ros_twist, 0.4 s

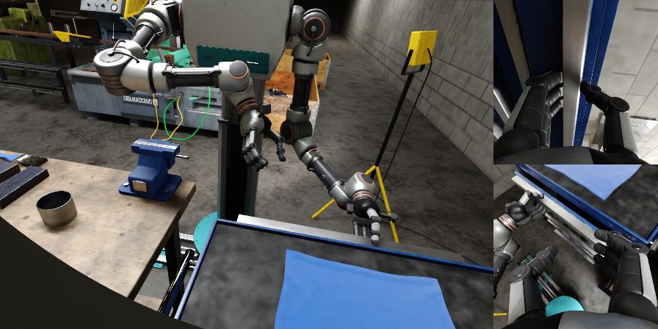R 454 199 1068, 53 55 -65, 72 -70 0, 57, tips 0 -38 145, 23 37 147, 0 37 147, -23 37 147. L 549 499 921, 100 2 -8, 8 0 100, 2, tips 0 13 142, 23 -7 144, 0 -7 144, -23 -7 144. Camera 1104 235 1453, -84 -13 -53, -20 98 7

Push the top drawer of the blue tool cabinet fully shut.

right_twist: {linear: {x: 0.000, y: 0.000, z: 0.000}, angular: {x: 0.00, y: 0.00, z: 0.00}}
right_gripper: {position: 0.058}
right_thumb: {thumb_x: 0.000, thumb_y: 0.000, thumb_z: 0.000}
right_index: {index_x: 0.000, index_y: 0.000, index_z: 0.000}
right_middle: {middle_x: 0.000, middle_y: 0.000, middle_z: 0.000}
right_ring: {ring_x: 0.000, ring_y: 0.000, ring_z: 0.000}
left_twist: {linear: {x: 0.086, y: 0.001, z: 0.000}, angular: {x: 0.00, y: 0.00, z: 0.00}}
left_gripper: {position: 0.000}
left_thumb: {thumb_x: 0.000, thumb_y: 0.000, thumb_z: 0.000}
left_index: {index_x: 0.000, index_y: 0.000, index_z: 0.000}
left_middle: {middle_x: 0.000, middle_y: 0.000, middle_z: 0.000}
left_ring: {ring_x: 0.000, ring_y: 0.000, ring_z: 0.000}
